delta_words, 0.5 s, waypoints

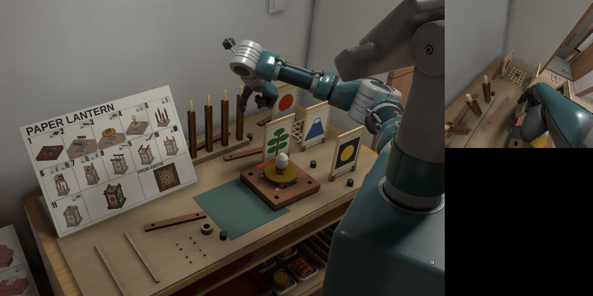R 88 653 1126, -26 95 17, 82 13 56, 31, tips 15 15 124, 15 78 126, 7 44 74, -10 40 66, -21 40 59. Base. Camera 881, 0 58 82, 100 0 0

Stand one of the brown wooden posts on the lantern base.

R left 68 down 2 away 73 tipaway 12 cw 2 tipright 1 open 1t499500500i500500500m500500500r500500499l500500500 B500500500
